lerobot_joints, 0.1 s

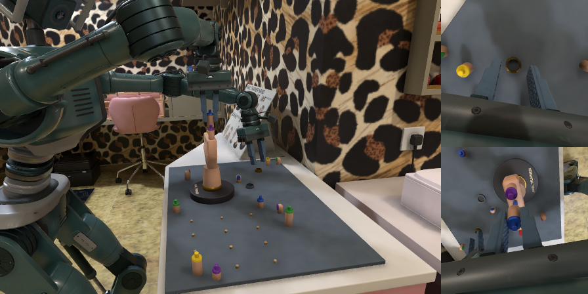R joints 111 22 -96 94 -71 91 -19, 442 -51 240, 0 0 -100, -100 1 0, 17. L joints 85 19 -98 56 98 -66 -25, 623 105 52, 13 -22 -97, -87 -50 0, 37. Torso joints 377. Base. Camera 355 -815 386, 14 95 -29, 99 -16 -3
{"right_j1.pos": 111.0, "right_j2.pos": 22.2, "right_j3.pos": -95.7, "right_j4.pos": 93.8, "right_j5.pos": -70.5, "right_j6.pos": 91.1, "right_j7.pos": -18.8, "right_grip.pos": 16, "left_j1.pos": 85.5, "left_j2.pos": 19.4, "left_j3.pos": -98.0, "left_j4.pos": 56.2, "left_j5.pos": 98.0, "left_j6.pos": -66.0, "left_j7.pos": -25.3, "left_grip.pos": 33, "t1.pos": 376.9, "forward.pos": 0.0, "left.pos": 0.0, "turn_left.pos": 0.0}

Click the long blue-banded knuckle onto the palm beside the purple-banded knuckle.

{"right_j1.pos": 110.7, "right_j2.pos": 22.3, "right_j3.pos": -95.9, "right_j4.pos": 94.0, "right_j5.pos": -70.9, "right_j6.pos": 90.8, "right_j7.pos": -18.7, "right_grip.pos": 0, "left_j1.pos": 85.5, "left_j2.pos": 19.4, "left_j3.pos": -98.0, "left_j4.pos": 56.2, "left_j5.pos": 98.0, "left_j6.pos": -66.0, "left_j7.pos": -25.3, "left_grip.pos": 33, "t1.pos": 376.8, "forward.pos": 0.0, "left.pos": 0.0, "turn_left.pos": 0.0}
